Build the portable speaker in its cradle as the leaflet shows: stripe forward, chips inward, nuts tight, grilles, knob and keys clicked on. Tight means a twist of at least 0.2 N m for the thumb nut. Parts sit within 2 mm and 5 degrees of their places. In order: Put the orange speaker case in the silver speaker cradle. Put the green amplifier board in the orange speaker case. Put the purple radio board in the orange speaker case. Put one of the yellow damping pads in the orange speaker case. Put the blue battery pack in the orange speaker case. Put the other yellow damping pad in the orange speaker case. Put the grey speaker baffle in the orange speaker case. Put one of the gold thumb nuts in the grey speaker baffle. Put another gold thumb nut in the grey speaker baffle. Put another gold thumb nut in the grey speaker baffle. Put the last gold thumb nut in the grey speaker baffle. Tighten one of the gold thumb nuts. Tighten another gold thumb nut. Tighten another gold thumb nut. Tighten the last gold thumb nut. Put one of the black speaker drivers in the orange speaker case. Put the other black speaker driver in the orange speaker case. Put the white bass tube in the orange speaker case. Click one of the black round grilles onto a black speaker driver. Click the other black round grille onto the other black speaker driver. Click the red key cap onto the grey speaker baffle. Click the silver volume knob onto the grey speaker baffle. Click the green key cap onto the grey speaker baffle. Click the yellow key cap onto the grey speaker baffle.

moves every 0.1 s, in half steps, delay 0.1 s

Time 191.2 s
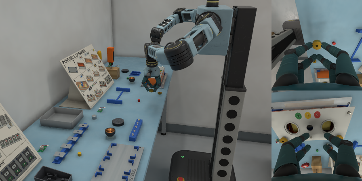C523 R527620646486599504475501403036t519474631i519526631m481526631r481474631e581544704 L523624553503599513403500526020t519518631i519482631m481494630r481506630e544559473

R516500358
R516500358e399518416
R516500358e404518407
R516506360e411524395
R517518363e422528393
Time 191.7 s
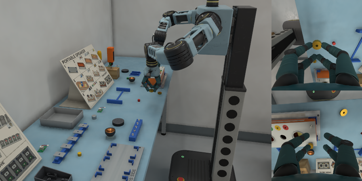C523 R530621618486599504475501403036t519474631i519526631m481526631r481474631e560548689 L523624553503599513403500526020t519518631i519482631m481494630r481506630e544559473

R515544374
R513566389
R511578416
R509574442
R507552469
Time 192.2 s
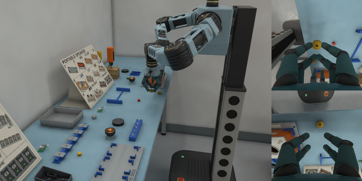C523 R532631594487599505475501403036t519474631i519526631m481526631r481474631e548556667 L523624552504599513403500526020t519518631i519482631m481494630r481506630e544559473

R504530486
hold
R502504501
hold
hold
hold
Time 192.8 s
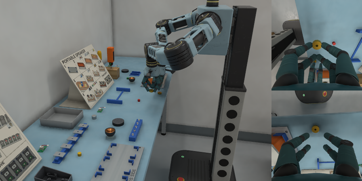C523 R533636591486599504475500403036t519474631i519526631m481526631r481474631e547560662 L523624552504599513403500526020t519518631i519482631m481494630r481506630e544559473

hold
R504500505 L502498504
hold
L502498504
R502500504
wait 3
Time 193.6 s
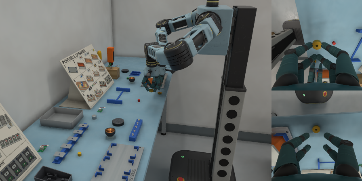C523 R533637592486599504475500403036t519474631i519526631m481526631r481474631e547560663 L523624553504599513403500526020t519518631i519482631m481494630r481506630e543559473

R503518502
R503534502
R503544502
R501540503
R502536504
R503530502
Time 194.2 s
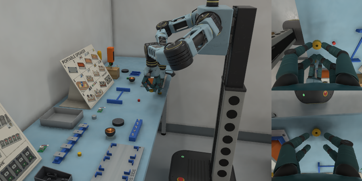C523 R533643592487599504475500403036t519474631i519526631m481526631r481474631e548563662 L523624553504599513403500526020t519518631i519482631m481494630r481506630e543559473

R503520502
hold
hold
hold
R502500501t500505500i500496500m500496500r500504500
R501498503500500500500
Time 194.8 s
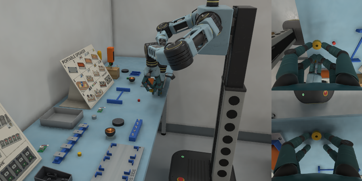C523 R533646592486599503475500403036t519474631i519526631m481526631r481474631e549565662 L523624553504599513403500526020t519518631i519482631m481494630r481506630e543559473

hold
Rt500505500i500496500m500496500r500504500
R502498501t500504500i500496500m500496500r500504500
Rt500504500i500496500
Rt500505500i500496500m500496500r500504500
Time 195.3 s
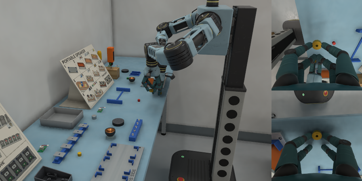C523 R533646593487599504475500403023t519481631i519521631m481520631r481480631e549565662 L523624553504599513403500526020t519518631i519482631m481494630r481506630e543559473

Rt500499500i500501500m500496500r500504500
Rt500499500i500501500
Rm500496501r500504501
Rm500496501r500504501
Rm500496500r500504500
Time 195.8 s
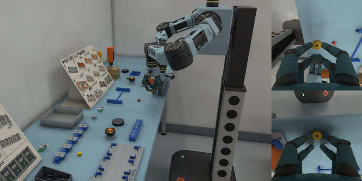C523 R533646592487599504475500403024t519481631i519521631m481515631r481485631e549565662 L523624553504599513403500526020t519518631i519482631m481494630r481506630e543559473

Rm500495500r500505500
Rm500494500r500506500
hold
Rm500495500r500505500
Rt500502499i500498499m500498499r500502499
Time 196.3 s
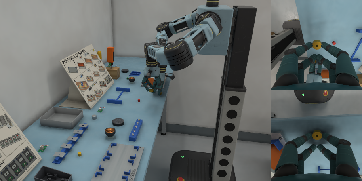C523 R533646592487599504475500403024t519481631i519521631m481508631r481492631e549565662 L523624553504599513403500526020t519518631i519482631m481494630r481506630e543559473

Rt500506498i500492498m500494497r500506497
Rt500505500i500495500m500497500r500503500
Rt500501500i500498500m500497499r500503499
Rt500503499i500493498m500493497r500507497
Rt500505498i500490497m500490495r500510495 Lt500493498i500509498
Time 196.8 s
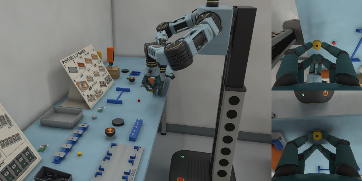C523 R533646592487599504475500403021t519483631i519520631m481507631r481494631e549565662 L523624553504599513403500526020t519518631i519482631m481494630r481506630e543559473

R502496501 L504498505
R502480501t500506498i500490497m500490496r500510496 L509492524
R501458510 L512486549
R501440540e502460543 L519476581
R501428575e514446574 L523472602
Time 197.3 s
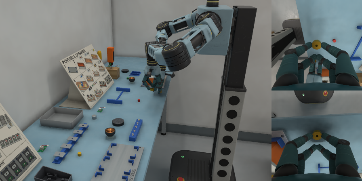C523 R533642593487599503475500403019t519483631i519519631m481506631r481494631e549564663 L524623557504599513403500526020t519517631i519481632m481494630r481506630e541560475

R501424603e530438597 L526470604502500501500
R500422617 L524474589i500511496
R501420619501502498500 L516482559
R502422618
R502430606 L505496510
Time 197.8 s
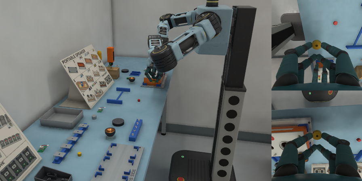C523 R532627614486599503475499403019t519483631i519519631m481506631r481494631e555552681 L527618574503599513403500526020t519518631i519482632m481494630r481506630e531566490

R501442587
R501462557
R502480532
L503500499
hold
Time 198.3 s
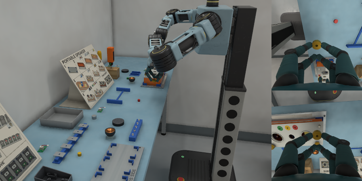C523 R532618627487599503474500403019t519483631i519519631m481506631r481494631e566545694 L528618575503599514403500526020t519518631i519482631m481494630r481506630e531567491

hold
hold
hold
R501500498
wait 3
B500499500
B500493500
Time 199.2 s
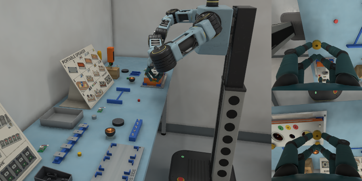C523 R532618628487599504474500403019t519483631i519519631m481506631r481494631e566545694 L528618575503599514403500526020t519518631i519482631m481494630r481506630e531567491

B500482501
B501470501
R504500509 B501459501
B501450501
B501444501
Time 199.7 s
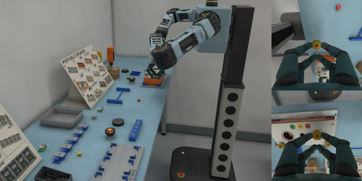C523 R534618641487599504474501403019t519483631i519519631m481506631r481494631e569545706 L531618589503599514403500526020t519518631i519482631m481494630r481506630e533567503

B501441501
B501441502
B501444502
B501451501
B500460500
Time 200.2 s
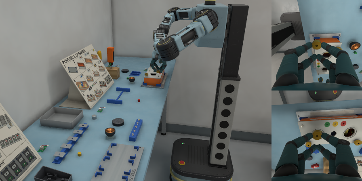C523 R540618672487599503475500403019t519483631i519519631m481506631r481494631e574545736 L537618620503599514403500525020t519518631i519482631m481494630r481506630e540567533

B500470501
B500482501
hold
hold
hold
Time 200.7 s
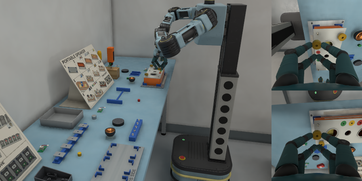C523 R543618683487599503475500403019t519483631i519519631m481506631r481494631e576545749 L539618630503599514403500525020t519518631i519482631m481494630r481506630e543567546

hold
hold
hold
hold
hold
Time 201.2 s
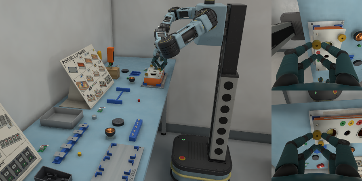C523 R543618682487599504475500403019t519483631i519519631m481506631r481494631e576545749 L539618630503599514403500525020t519518631i519482631m481494630r481506630e543567546

R500522496 L499522495
R499542495 L497542493
R499542497 L496542495
hold
L501508498
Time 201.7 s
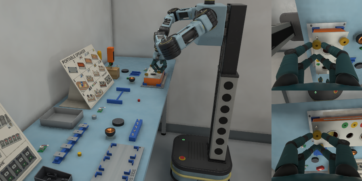C523 R542623682487599504475500403019t519483631i519519631m481506631r481494631e575547748 L538623629503599514403500525020t519518631i519482631m481494630r481506630e544568545

hold
hold
hold
R511506497 L500506496
R520512498 L499512490
